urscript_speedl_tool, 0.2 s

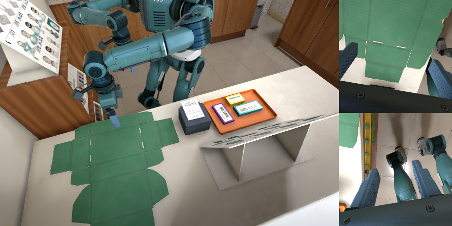R -208 512 696, 0 100 1, -64 -1 77, 50. L -222 512 426, 0 100 0, -25 0 97, 110. Base. Camera 717, -3 78 63, 100 4 0

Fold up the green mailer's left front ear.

speedl(in_tool([0.000, 0.000, 0.092, 0.00, 0.00, 0.00]), a=5) # right
rq_move(138) # right
speedl(in_tool([0.000, 0.001, 0.092, 0.00, 0.00, 0.00]), a=5) # left
rq_move(0) # left
set_base([0.000, 0.000, 0.00])
